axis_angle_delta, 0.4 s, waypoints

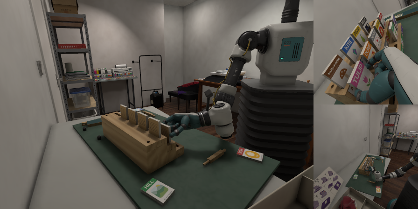R 486 -526 114, 76 -56 -33, -60 -80 0, 33, tips 15 14 124, 15 80 125, 6 45 63, -10 43 56, -22 42 51. Base. Camera 1031 -403 387, -92 -27 -29, -27 96 -4

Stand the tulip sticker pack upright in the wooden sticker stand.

position: -0.5 0.4 0.3; rotation: 0.92 0.36 -0.18 0.1; gripper: 3.5; thumb: 0.0 -0.2 0.0; index: 0.0 0.2 0.0; middle: 0.0 0.0 0.0; ring: 0.0 -0.1 0.0; little: 0.0 0.0 0.0
base: 0.0 0.1 0.0
